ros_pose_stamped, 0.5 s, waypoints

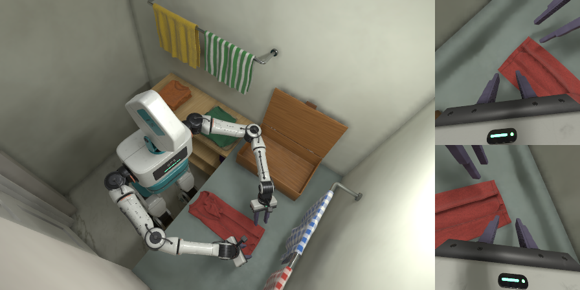R 663 24 881, 27 43 -86, 93 -34 12, 47. L 617 193 885, 31 -27 -91, -51 -86 8, 47. Base. Camera 658 -278 2303, -33 39 -86, 71 70 5
right_pose: {position: {x: 0.6633, y: 0.0238, z: 0.8805}, orientation: {x: -0.782, y: -0.564, z: -0.244, w: 0.099}}
right_gripper: {position: 0.0468}
left_pose: {position: {x: 0.6172, y: 0.1926, z: 0.8854}, orientation: {x: 0.946, y: -0.250, z: 0.187, w: 0.092}}
left_gripper: {position: 0.0469}
base: {forward: 0.0000, left: 0.0000, turn_left: 0.000}

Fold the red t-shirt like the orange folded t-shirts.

right_pose: {position: {x: 0.6791, y: 0.0266, z: 0.8545}, orientation: {x: -0.860, y: -0.418, z: -0.248, w: 0.158}}
left_pose: {position: {x: 0.6545, y: 0.1910, z: 0.8534}, orientation: {x: 0.926, y: -0.300, z: 0.204, w: 0.105}}
